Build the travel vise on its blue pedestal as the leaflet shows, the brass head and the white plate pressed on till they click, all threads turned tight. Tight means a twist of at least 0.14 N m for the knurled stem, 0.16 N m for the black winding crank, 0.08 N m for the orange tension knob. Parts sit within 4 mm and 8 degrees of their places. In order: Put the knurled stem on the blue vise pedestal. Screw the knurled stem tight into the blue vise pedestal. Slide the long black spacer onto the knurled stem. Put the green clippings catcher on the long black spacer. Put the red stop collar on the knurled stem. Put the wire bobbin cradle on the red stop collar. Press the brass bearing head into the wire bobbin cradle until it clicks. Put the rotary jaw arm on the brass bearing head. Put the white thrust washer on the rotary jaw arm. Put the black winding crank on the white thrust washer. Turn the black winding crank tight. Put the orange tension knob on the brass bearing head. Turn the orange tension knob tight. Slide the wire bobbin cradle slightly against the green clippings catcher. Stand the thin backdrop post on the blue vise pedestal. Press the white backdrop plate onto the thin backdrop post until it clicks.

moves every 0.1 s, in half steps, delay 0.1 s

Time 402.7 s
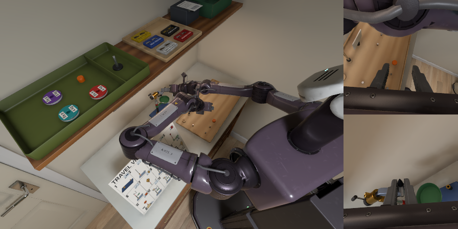C554 R476692441412535530547571553012e608653393 L548693401551574544583469455046e465625313

L533598498513512523500
L527602496513510521500
L524600497511510519500
L523596498511510519500e531540536
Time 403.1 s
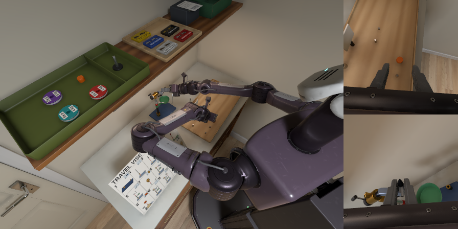C554 R476692441412535530547571553012e608653393 L555715401543578546582488445046e470633323

L518578498510508514500e530532530
L514556497508504510500e519524518
L509530497503502507500e512516511
R504496498 L504508498
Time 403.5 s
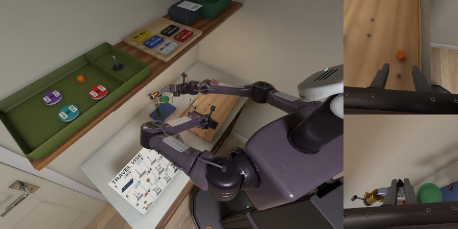C554 R476692441412535530546571553012e608653393 L558731401537579549580500440046e476640329

hold
hold
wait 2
L500500500
L499502502
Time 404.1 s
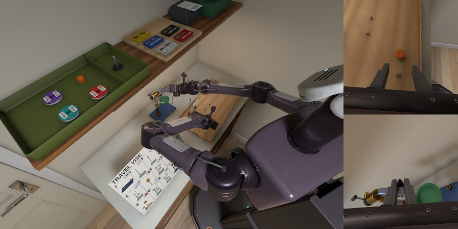C554 R476692441412536530547571553012e608653393 L558731401537579549580500440046e477641329

hold
hold
L510502509
L520508523503500499500
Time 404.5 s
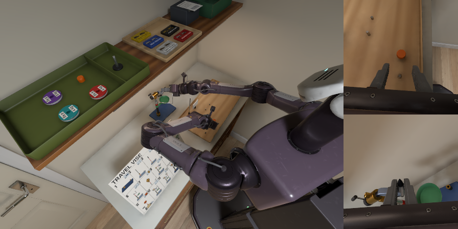C554 R476692441412536530547571553012e608653393 L558732402537579549580500440046e477641329

L526514532
L530518535500498500500
L525520527
L517522518
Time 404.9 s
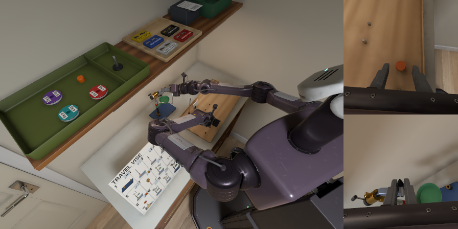C554 R476692441412535530547571553012e608653393 L564735409537579549580500440046e483644334

L511522512
L509520508
hold
L503502499
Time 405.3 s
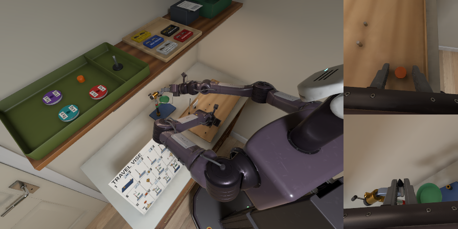C554 R476692441412535530547571553012e608653393 L565740412537579550580500441046e487648337

hold
L502498497500500500460
L502498497500500500460
L501498498502500501460
hold
L501500498500500500468
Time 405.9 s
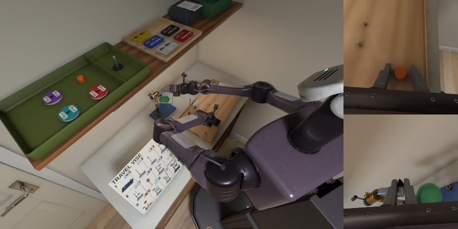C554 R476692441412535530547571553012e608653393 L566740412537578550580500441032e487648337

hold
hold
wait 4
L499480497
L497458493500502500500
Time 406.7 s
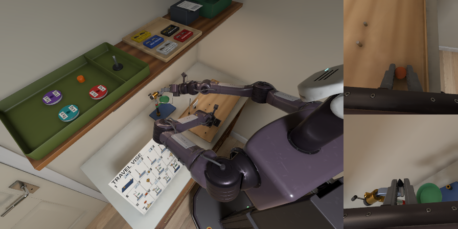C554 R476692441412535530547571553012e608653393 L566740412537578550580500441023e487648337

L483438479502508494500
L466426460505514489500
L455420448506516487500
L453418444505518486500
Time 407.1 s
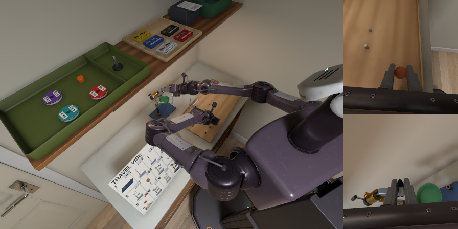C554 R476692441411535530546571553012e608653393 L561728407543576549577498436023e478641331

L454420443503518485500
L458422440500514483500e453458420
L467432439491504482500
L479446438480496479500
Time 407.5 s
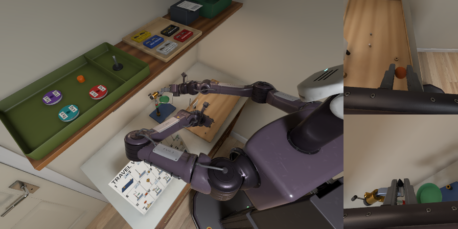C554 R476692441412535530547571553012e608653393 L550710394557569545568491428023e465631312

L493462447473488482500
L503478456471482485500
L511490466472480488500
L513496470471478490500
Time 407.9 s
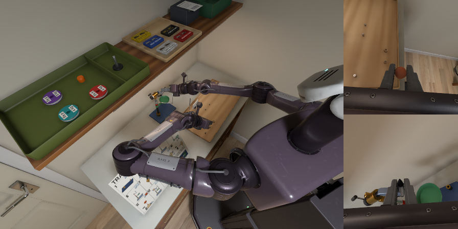C554 R476692441412536530547571553012e608653393 L547702383562568538572470437023e460628300

L515498471471478490500
L516500472472478491500
L515500474472478491500
L517500475472480491500
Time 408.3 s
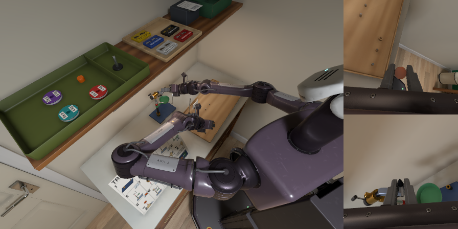C554 R476692441412535530547571553012e608653393 L550701376562571533578452459023e460628299

L516498477472480491500
L516496480472478488500e502494508
L516492484473478487500e501496506
L512488489473480487500
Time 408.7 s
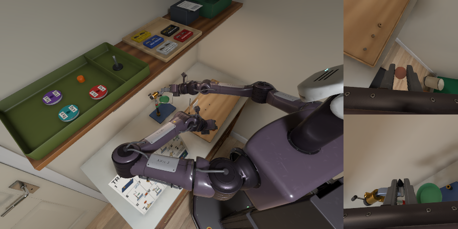C554 R476692441412535530547571553012e608653393 L553701372563573528578439484023e460628300

L509484494474480485500
L510480500475480483500
L506474506477480480500
L503468514479480478500
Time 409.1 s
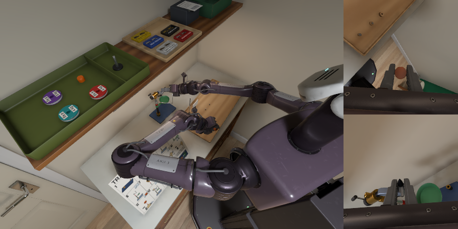C554 R476692441412535530547571553012e608653393 L555698370567570524570429509023e460628299

L500460522481482475500
L496452531485482473500
L493446539487482472500
L491442545489482471500
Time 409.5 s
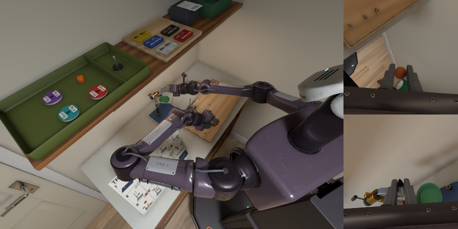C554 R476692441412535530547571553012e608653393 L554689375576560524553421530023e460629297

L489442548490482469500
L488440550490482469500
L488440550490484469500
L489440548490484469500e502506508
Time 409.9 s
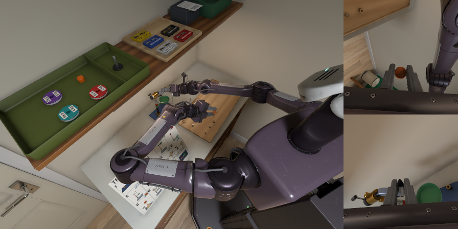C554 R476692441412535530547571553012e608653393 L551676386585543531528414543023e460631295

L488440550490482469500
L488438550490482469500
L486438549490482469500
L486440549490482469500
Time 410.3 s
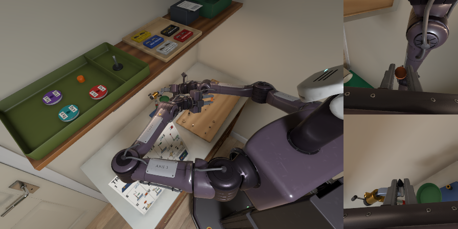C554 R476692441412536530547571553012e608653393 L547663398588525540501415553023e460633297

L485440550490482469500
L485440550490482469500
L485440550491482470500
L485440550491482470500
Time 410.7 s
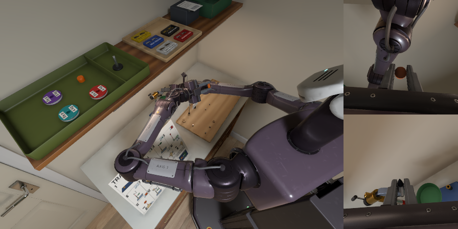C554 R476692441412536530547571553012e608653393 L543650409586508550474423558023e461637299

L482442548490482469500
L481446543491484467500e509518518
L480452537491484467500e509516516
L479460531491484467500
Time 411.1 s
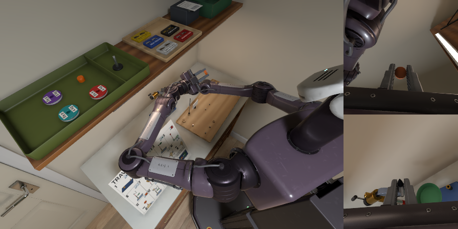C554 R476692441412536530547571553012e608653393 L539637420579492561449437558023e463641302

L476466525491484467500
L474472521491486467500
L473476515491486467500
L472480510491486467500
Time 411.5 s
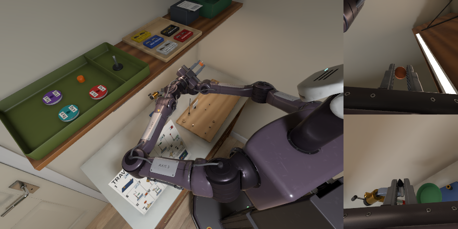C554 R476692441412535530547571553012e608653393 L532630427568478570429457555023e464646303

L472486505494486467500
L472490503494488467500
L468492500492488466500
L468494498492488466500
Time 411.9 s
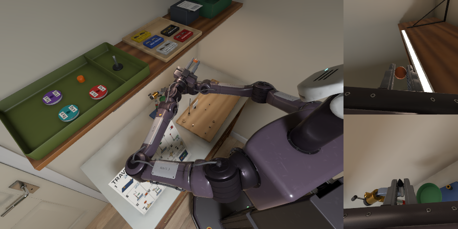C554 R476692441412535530547571553012e608653393 L525627429553467578415481549023e466652301

L467498495494488467500
L466500494494488467500e507520493
L466502494495488465500e507518493
L467502492495488465500
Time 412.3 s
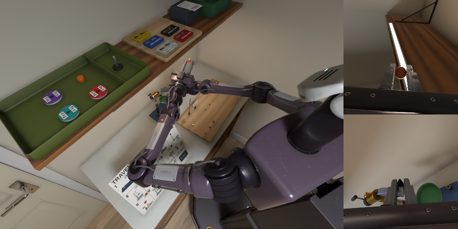C554 R476692441412535530547571553012e608653393 L517627428536460585409508542023e467656297

L467502492494488467500
L467504492494488467500
L467502492494488467500
L466504494492488466500
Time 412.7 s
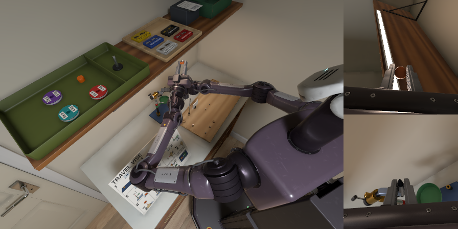C554 R476692441412535530547571553012e608653393 L508628427516458589412534532023e469661294

L467504492493488464500
L467504492494488467500
L465504491494488467500
L465506491494488467500
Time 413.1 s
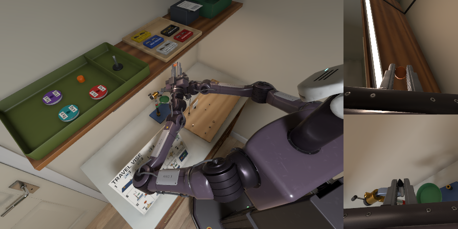C554 R476692441412535530547571553012e608653393 L500629425497461592422558522023e471664293

L467506492494488467500e505508503
L467506492492488466500
L467504492493488464500
L468506490494490467500
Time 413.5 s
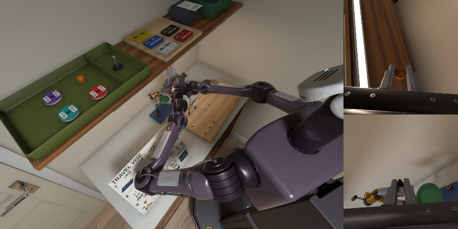C554 R476692441412535530547571553012e608653393 L491631424479469593438578512023e472666292

L469508489492490468500
L471508490492488468500
L472506491494488469500
L476506493496490473500
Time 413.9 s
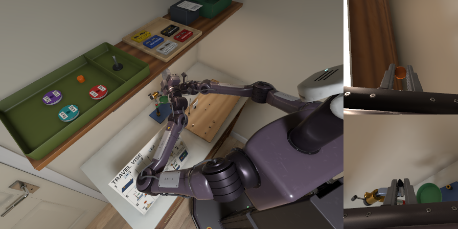C554 R476692441412536530547571553012e608653393 L483633422465482592460592503023e473669292

L486502495497494483500
hold
hold
hold
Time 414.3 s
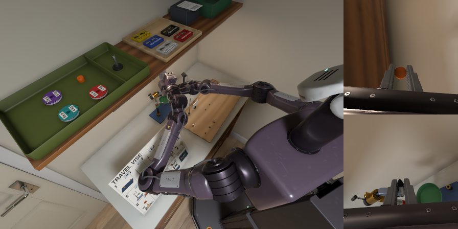C554 R476692441412535530547571553012e608653393 L479634421459489590473596499023e474670293

hold
hold
L506498499
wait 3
L497494493498500499500
L490494491497498493500e492492497
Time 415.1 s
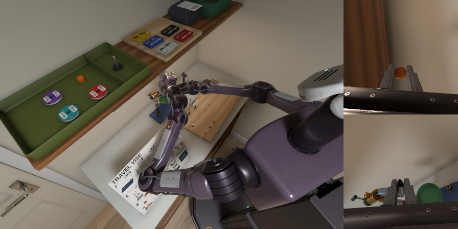C554 R476692441412535530547571553012e608653393 L479634421459489590473596499023e475670293

L487506494496494481500e502500508
L486516500497490472500
L491524503498488467500
L492526504499486466500
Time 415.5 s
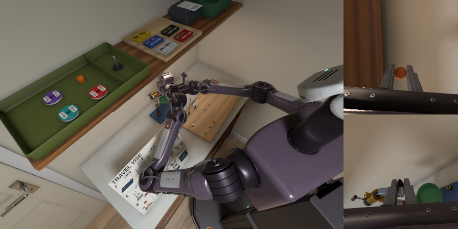C554 R476692441412536530547571553012e608653393 L476636421453499588489599496023e475670294

L492524504501486467500
L493524503501488467500
L493526503501488467500e525516527
L493528503498488467500e524514528
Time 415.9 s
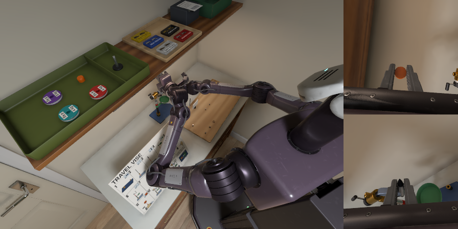C554 R476692441412535530547571553012e608653393 L473642422446512583516599496023e481675300

L495526504499488466500
L495526504501486467500
L495526504501486467500
L495526504499488466500
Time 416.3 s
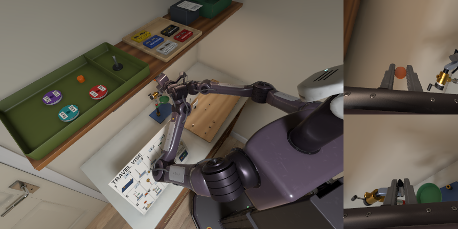C554 R476692441412535530547571553012e608653393 L471649423443527578542591499023e486678305

L496526502499488466500
L498526503500486468500
L498526503500486468500
L495526504501488467500
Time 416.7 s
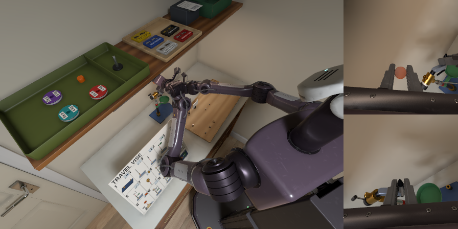C554 R476692441412536530547571553012e608653393 L469655424445542572564577504023e494681311

L497526505501488467500
L498526503499488466500
L498524503499488466500
L499524504501488467500
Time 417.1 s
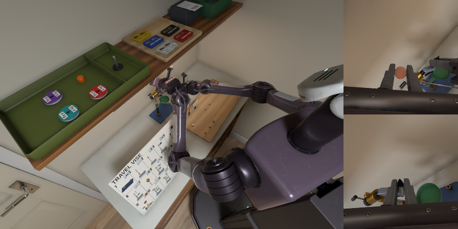C554 R476692441412535530547571553012e608653393 L468662426452556567581557511023e502683318

L498524503501486467500
L498524503501486467500
L499526504501488467500
L499524504498488467500
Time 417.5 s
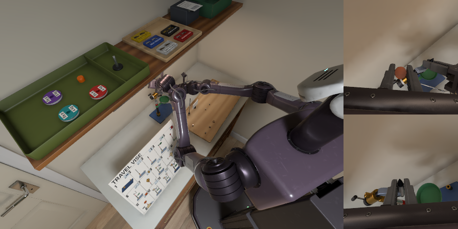C554 R476692441412535530547571553012e608653393 L467668427461567563592534520023e510683324

L498522503500488468500
L499522502500488468500
L501520503499488470500
L501518503501490474500
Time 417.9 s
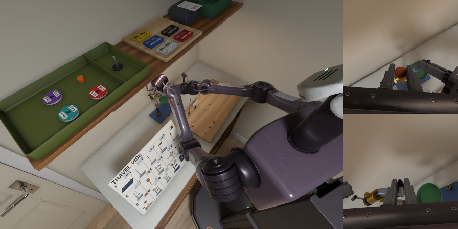C554 R476692441412535530547571553012e608653393 L466674428474576560595510529023e516680330

L502510501501494484500
hold
hold
hold
